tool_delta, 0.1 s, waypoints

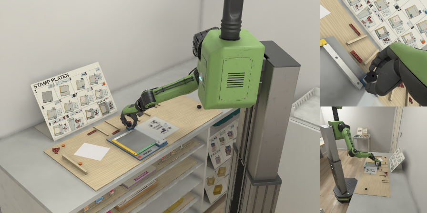R -140 1017 1630, -1 98 18, -89 -9 45, 29, tips 15 25 124, 24 69 125, 6 69 125, -10 40 66. Base. Camera 1067, 1 49 87, 100 -2 0

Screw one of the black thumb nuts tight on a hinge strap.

R500501502501500502491t500505500i500497500m500495500r500500500 B500500500
